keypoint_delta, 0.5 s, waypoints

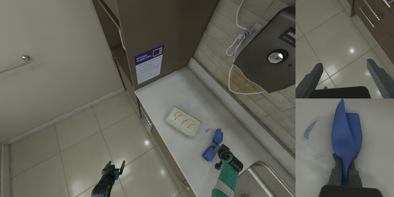R 469 824 46, 27 88 38, 82 0 -57, 8. L -200 824 -62, -1 92 39, 100 0 2, 80. Base. Camera 840, 0 90 44, 100 0 0

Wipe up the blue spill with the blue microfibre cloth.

R471501509504501498496501503 L500500499500499502500499502 B500500500
